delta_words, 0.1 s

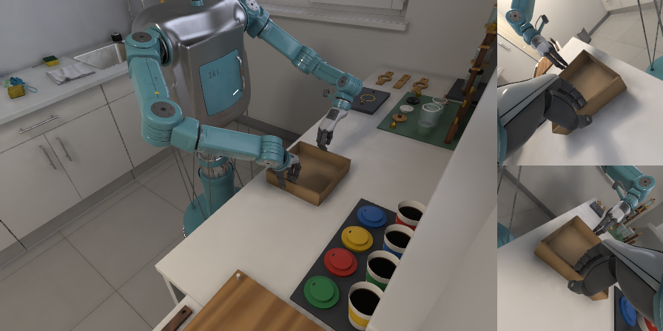R 76 676 743, 1 100 1, 64 -2 77, 24, tips 15 27 124, 21 66 125, 4 66 125. L 235 675 933, -1 100 -2, 63 2 77, 23, tips 15 -28 124, 21 -65 125, 4 -66 125. Base. Camera 743, -5 63 78, 100 7 0

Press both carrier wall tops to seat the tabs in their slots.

R left 3 down 5 near 3 tipnear 1 tipleft 1 open 4t500497500i499504501m500505501 L right 1 down 4 away 4 tipaway 1 open 3t500501500i500496501m500498500 B500500500
